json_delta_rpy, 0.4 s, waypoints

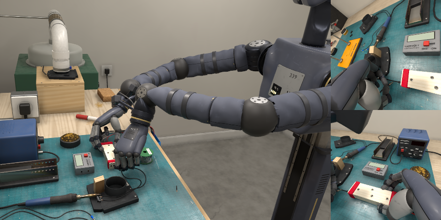R 689 -102 22, -1 59 -81, 100 1 0, 30, tips 15 24 124, 23 69 125, 6 69 125, -10 43 56, -22 42 51. L 658 28 20, -11 -5 -99, -74 -66 12, 0, tips 17 -38 107, 19 -52 108, 7 -44 67, -10 -41 59, -22 -41 54. Camera 860 745 533, -36 -85 -39, -93 35 9

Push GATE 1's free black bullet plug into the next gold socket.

{"right": {"position": {"x": 0.4, "y": 0.9, "z": -0.2}, "grip": 0.15, "thumb": {"thumb_x": 2.5, "thumb_y": 33.0, "thumb_z": -12.8}, "index": {"index_x": -1.9, "index_y": -17.9, "index_z": -5.2}, "middle": {"middle_x": 0.3, "middle_y": -16.2, "middle_z": -6.9}, "ring": {"ring_x": -0.4, "ring_y": -0.4, "ring_z": -0.4}, "little": {"little_x": 0.4, "little_y": 0.0, "little_z": -0.1}}, "left": {"position": {"x": 9.1, "y": 1.0, "z": 2.7}, "rotation": {"roll": -2.9, "pitch": 3.3, "yaw": -15.7}, "thumb": {"thumb_x": 2.0, "thumb_y": -15.5, "thumb_z": -9.5}, "index": {"index_x": 3.0, "index_y": 14.5, "index_z": -10.4}, "middle": {"middle_x": 0.0, "middle_y": -1.0, "middle_z": -1.0}, "ring": {"ring_x": 0.0, "ring_y": -1.0, "ring_z": -1.0}, "little": {"little_x": 0.3, "little_y": 0.0, "little_z": -0.2}}}
